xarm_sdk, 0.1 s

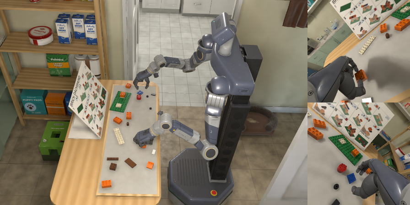R 480 -206 918, 1 0 -100, 100 4 1, 42, tips 15 18 124, 23 76 126, 6 75 125, -10 40 66, -21 39 60. L 453 292 911, 0 0 -100, -100 1 0, 15, tips 17 -25 107, 17 -68 108, 7 -43 64, -10 -41 57, -21 -40 52. Base. Camera 439 1408 2253, -2 -74 -67, -100 -1 4
right.set_servo_cartesian([480.2, -205.7, 917.6, 179.6, -0.1, 92.1])
right.set_gripper_position(374)
right.move_thumb(14.6, 17.9, 124.4)
right.move_index(23.4, 75.5, 125.6)
right.move_middle(6.0, 74.8, 125.0)
right.move_ring(-9.9, 40.1, 66.2)
right.move_little(-21.0, 38.8, 59.7)
left.set_servo_cartesian([452.9, 291.5, 910.7, 180.0, 0.0, -90.4])
left.set_gripper_position(133)
left.move_thumb(17.4, -25.4, 106.5)
left.move_index(17.4, -67.6, 107.5)
left.move_middle(6.6, -43.4, 64.2)
left.move_ring(-9.6, -41.0, 57.1)
left.move_little(-21.4, -40.5, 52.0)
base.move(0.0, 0.0, 0.0)

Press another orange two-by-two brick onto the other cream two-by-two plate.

right.set_servo_cartesian([480.7, -206.0, 917.2, 179.6, -0.1, 92.1])
right.set_gripper_position(376)
right.move_thumb(14.7, 17.2, 124.6)
right.move_middle(6.0, 75.2, 124.9)
right.move_little(-20.6, 38.8, 59.8)
left.set_servo_cartesian([474.4, 247.4, 917.1, 179.9, 0.0, -91.9])
left.set_gripper_position(0)
left.move_thumb(17.3, -29.9, 104.5)
left.move_index(18.1, -62.4, 105.5)
left.move_middle(6.6, -44.4, 62.5)
left.move_ring(-10.6, -41.9, 56.3)
left.move_little(-21.1, -40.5, 52.0)
